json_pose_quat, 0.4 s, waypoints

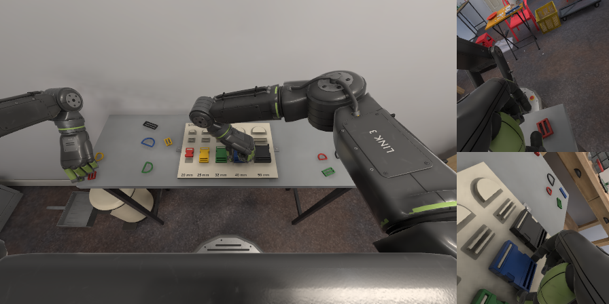R 412 -41 25, -21 -1 -98, 0 -100 1, 29, tips 15 17 124, 15 78 126, 7 43 74, -9 40 66, -21 39 60. L 358 459 38, -6 13 -99, 97 24 -3, 19, tips 16 -23 107, 17 -71 108, 6 -43 74, -10 -40 66, -22 -39 60. Base. Head 0 57. Camera 93 3 568, 54 0 -84, 0 -100 0
{"right": {"position": [0.412, -0.041, 0.025], "rotation": [0.003, 0.994, 0.001, -0.106], "gripper": 0.029, "thumb": [0.015, 0.017, 0.124], "index": [0.015, 0.078, 0.126], "middle": [0.007, 0.043, 0.074], "ring": [-0.009, 0.040, 0.066], "little": [-0.021, 0.039, 0.060]}, "left": {"position": [0.358, 0.459, 0.038], "rotation": [0.063, -0.615, -0.785, -0.033], "gripper": 0.019, "thumb": [0.016, -0.023, 0.107], "index": [0.017, -0.071, 0.108], "middle": [0.006, -0.043, 0.074], "ring": [-0.010, -0.040, 0.066], "little": [-0.022, -0.039, 0.060]}, "base": [0.000, 0.000, 0.000], "head": [-0.001, 1.002]}

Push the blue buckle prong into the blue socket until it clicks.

{"right": {"position": [0.410, -0.041, 0.025], "gripper": 0.012, "thumb": [0.016, 0.035, 0.121], "index": [0.017, 0.060, 0.122], "middle": [0.007, 0.043, 0.069], "ring": [-0.010, 0.040, 0.062], "little": [-0.020, 0.039, 0.056]}, "left": {"position": [0.357, 0.459, 0.037], "index": [0.016, -0.071, 0.108], "middle": [0.007, -0.043, 0.074], "little": [-0.022, -0.039, 0.059]}, "base": [0.001, 0.000, 0.000]}
